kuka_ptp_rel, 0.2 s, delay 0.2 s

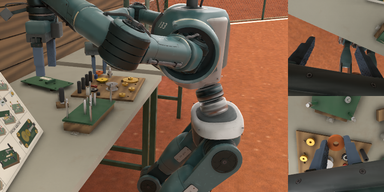R joints 95 54 -91 122 -87 91 -41, 380 -202 152, 0 -1 -100, 95 31 0, 31. L joints 117 62 -91 101 -72 110 -138, 416 322 315, 0 0 -100, 0 -100 0, 80. Torso joints 345. Base. Camera 118 1154 559, 5 -93 -35, -100 -6 2

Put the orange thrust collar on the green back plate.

R: PTP_REL {A1 -0.40, A2 -8.92, A3 0.41, A4 -3.98, A5 -0.19, A6 -0.11, A7 8.68}
R: GRIP(21.6)
